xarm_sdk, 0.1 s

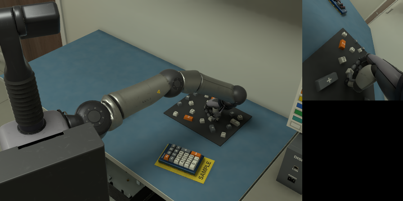R 177 -684 809, 0 0 -100, 100 8 0, 5, tips 15 26 91, 15 50 92, 5 37 62, -9 34 55. Base. Camera -682 65 1787, 68 -38 -62, -48 -88 1
arm.set_servo_cartesian([176.9, -683.5, 808.9, -179.8, 0.0, 94.7])
arm.set_gripper_position(53)
arm.move_thumb(14.5, 25.9, 90.8)
arm.move_index(15.0, 50.3, 91.8)
arm.move_middle(5.4, 36.7, 61.6)
arm.move_ring(-8.6, 33.7, 55.0)
base.move(0.0, 0.0, 0.0)

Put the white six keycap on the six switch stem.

arm.set_servo_cartesian([176.4, -683.7, 811.7, -179.8, 0.0, 94.7])
arm.set_gripper_position(0)
arm.move_thumb(14.6, 28.4, 89.4)
arm.move_index(15.1, 46.5, 90.4)
arm.move_middle(5.4, 36.7, 59.0)
arm.move_ring(-8.6, 33.7, 52.0)
